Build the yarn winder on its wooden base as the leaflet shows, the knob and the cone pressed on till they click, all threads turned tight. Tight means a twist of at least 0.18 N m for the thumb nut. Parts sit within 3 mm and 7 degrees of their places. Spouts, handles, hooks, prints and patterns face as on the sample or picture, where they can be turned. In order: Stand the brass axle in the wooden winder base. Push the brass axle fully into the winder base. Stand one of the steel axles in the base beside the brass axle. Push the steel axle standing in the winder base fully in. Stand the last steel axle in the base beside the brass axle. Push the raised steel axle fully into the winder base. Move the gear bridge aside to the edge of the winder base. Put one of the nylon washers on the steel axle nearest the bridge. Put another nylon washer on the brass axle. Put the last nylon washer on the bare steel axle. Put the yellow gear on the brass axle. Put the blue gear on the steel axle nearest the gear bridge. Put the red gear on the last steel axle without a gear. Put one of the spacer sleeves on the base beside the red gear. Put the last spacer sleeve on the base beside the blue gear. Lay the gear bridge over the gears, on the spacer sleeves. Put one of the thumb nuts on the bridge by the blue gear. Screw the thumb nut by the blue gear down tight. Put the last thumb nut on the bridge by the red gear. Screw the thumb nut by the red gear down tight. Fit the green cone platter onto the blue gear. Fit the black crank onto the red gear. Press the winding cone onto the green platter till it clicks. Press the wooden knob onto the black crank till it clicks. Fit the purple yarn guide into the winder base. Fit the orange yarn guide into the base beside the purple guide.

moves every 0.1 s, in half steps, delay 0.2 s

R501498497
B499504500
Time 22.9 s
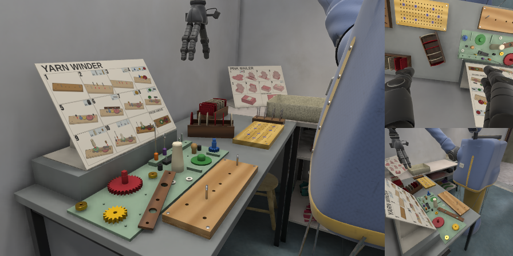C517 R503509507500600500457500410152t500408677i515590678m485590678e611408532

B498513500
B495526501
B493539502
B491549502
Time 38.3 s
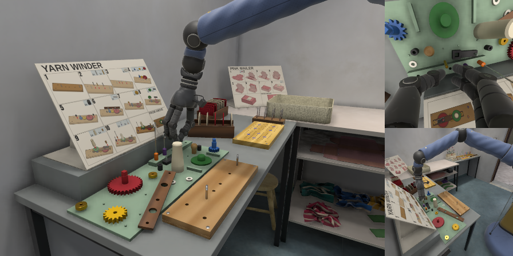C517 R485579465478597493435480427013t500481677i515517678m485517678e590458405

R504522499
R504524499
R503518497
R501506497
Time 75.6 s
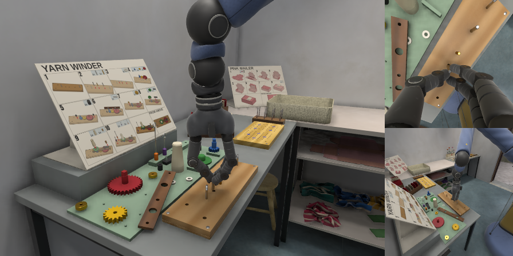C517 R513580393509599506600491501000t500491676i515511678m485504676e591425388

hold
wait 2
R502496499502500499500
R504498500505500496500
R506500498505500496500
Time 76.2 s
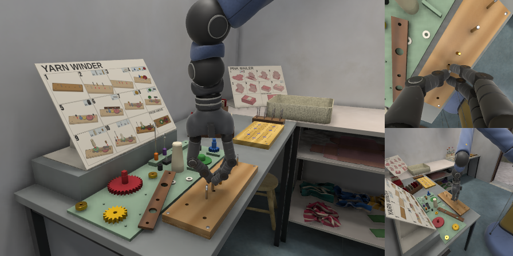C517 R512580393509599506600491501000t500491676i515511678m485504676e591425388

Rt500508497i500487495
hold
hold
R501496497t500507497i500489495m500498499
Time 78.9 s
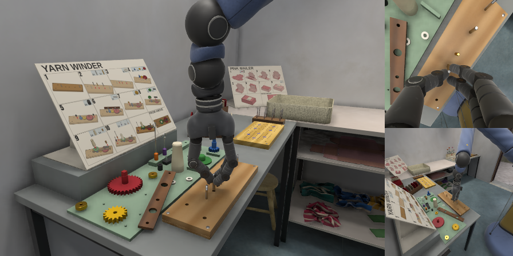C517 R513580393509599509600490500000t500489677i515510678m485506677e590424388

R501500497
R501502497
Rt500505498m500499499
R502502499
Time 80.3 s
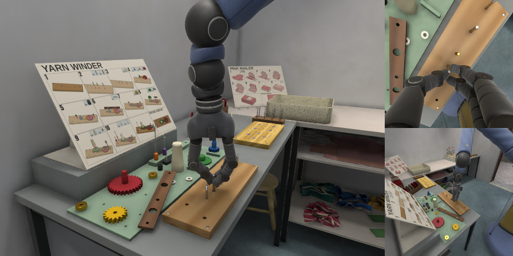C517 R513581393509599509600490500000t500490677i515511678m485505676e589424388

hold
R500498496
R500500496
R501500497
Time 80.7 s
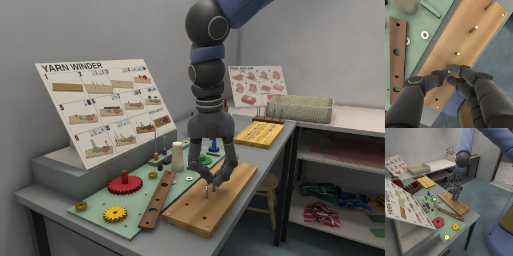C517 R513581393509599509600490500000t500490677i515511678m485506677e590424388

R501500497
R501500497
R501500497
R501502497i500493497m500499499
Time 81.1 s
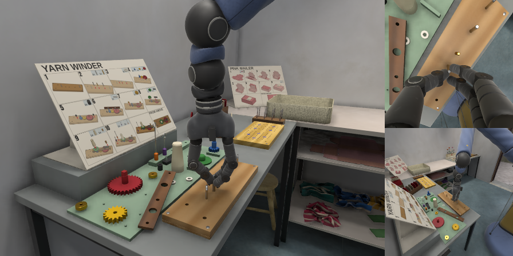C517 R513581392509599509600490500000t500490677i515511678m485506677e589424388

Rt500505498i500492497m500498499
R501502497t500507498i500491497
Rt500508497i500491496m500497499
Rt500509496i500490495m500497498
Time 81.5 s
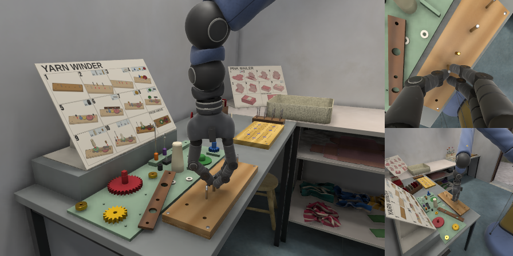C517 R513582392509599509600490500000t500490676i515510678m485505676e589425388

R501496497t500509496i500488495m500496498
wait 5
Rt500507497i500491496m500498499
Rt500503499i500496499m500499500
Rt500499500i500501500m500501500
R499498498t500498500i500502500m500502500
Rt500497500i500503500m500504500
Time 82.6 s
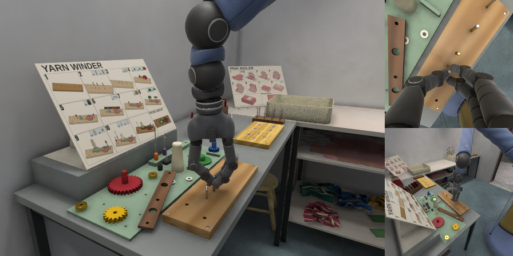C517 R513582392509599509600490500000t500490677i515511678m485504676e589425388

Rt500496500i500504500m500505500
Rt500493500i500506500m500508501
Ri500504500m500508502
Ri500501500
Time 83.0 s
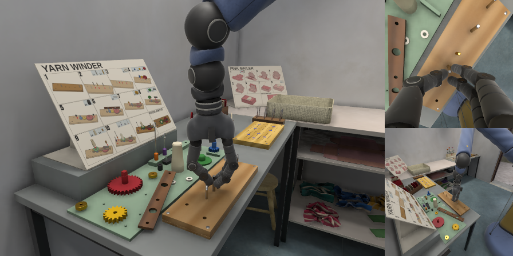C517 R513582392510599509600490500003t500486677i515515678m485508676e589425389

Rm500504501
R501494497
R501480497
R503464497499500503500
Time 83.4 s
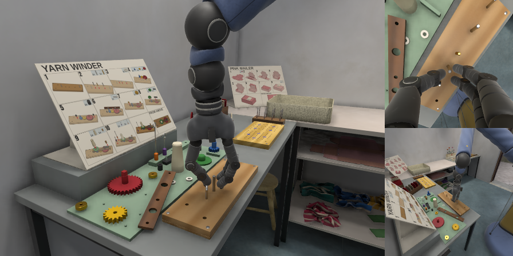C517 R513582392509599509600490500012t500481677i515517678m485516678e589425389

R506460498497500510500m500501500
R509468501495500515500
R517482506492500518500e593520496
R523494510491498521500e594516489
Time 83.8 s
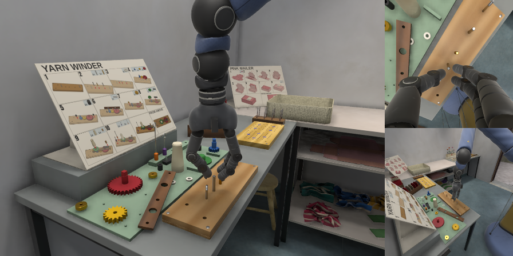C517 R514576392505600508600495501013t500481677i515517678m485517678e596423387

R525500510493498522500e591516486
R522506507496500517500e578532497
R516512502496500512500e561546508
Re534536510
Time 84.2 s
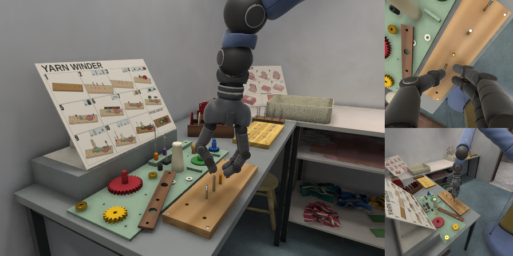C517 R518575395490599502600510501013t500481677i515517678m485517678e615426384

R502502499
hold
hold
hold
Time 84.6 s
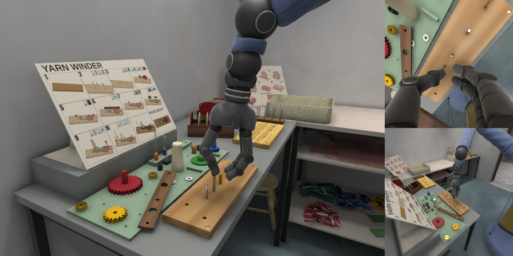C517 R519577396486599501599514501013t500482677i515517678m485517678e623432385

hold
hold
R501496497
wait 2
R501498497
R501502497
R501506497
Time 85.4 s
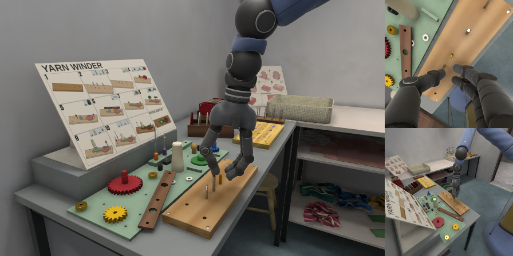C517 R519577395487599501599513501013t500482677i515517678m485517678e624432385

R501508497
R501510497
R501512497
R503514497
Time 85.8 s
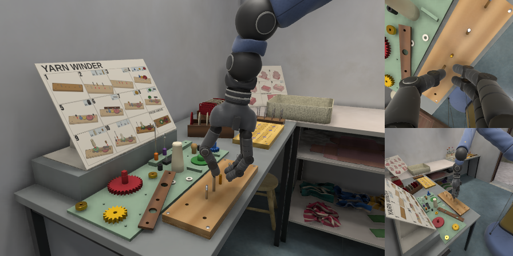C517 R519577395486599501599514501013t500482676i515517678m485517678e624433385

R503516497t500499501
R501516497
R501514497
R502514495t500498502
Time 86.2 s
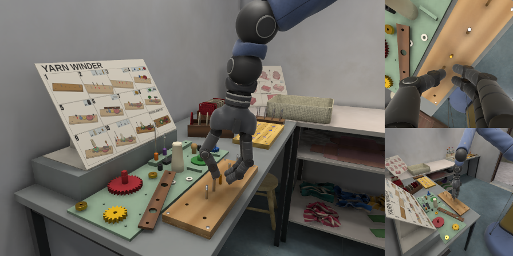C517 R519579396486599501599514501012t500482676i515517678m485517678e624434386

R502516495
hold
Rt500497502
hold
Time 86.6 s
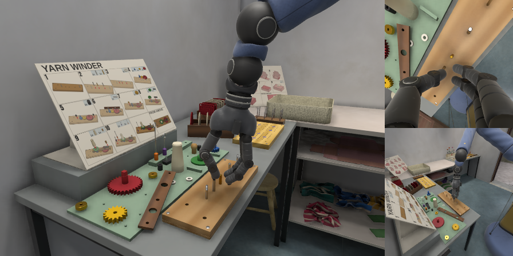C517 R519580395485599501599515501012t500483676i515517678m485517678e624435387

R503514497t500496503
R503506497
R501500497
R499500496
R499498496
